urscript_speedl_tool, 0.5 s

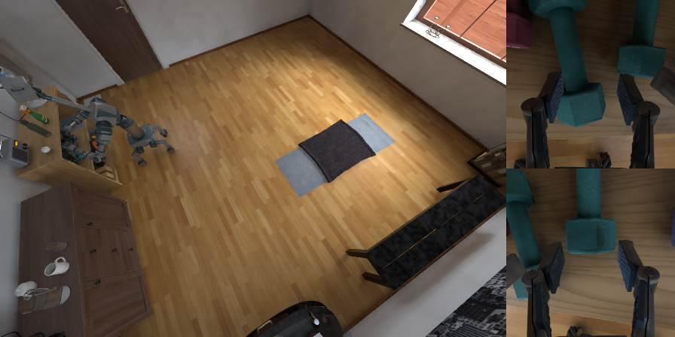R -2245 1694 1054, -30 84 -44, -49 26 83, 55. L -2178 1689 961, -50 86 -4, -52 -27 81, 55. Base. Camera 2246, -3 91 41, 100 3 0

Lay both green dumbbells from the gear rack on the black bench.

speedl(in_tool([0.031, -0.018, 0.019, 0.01, 0.12, -0.04]), a=5) # right
rq_move(90) # right
speedl(in_tool([-0.003, -0.018, -0.011, 0.02, 0.06, -0.14]), a=5) # left
rq_move(90) # left
set_base([0.000, 0.000, 0.000])
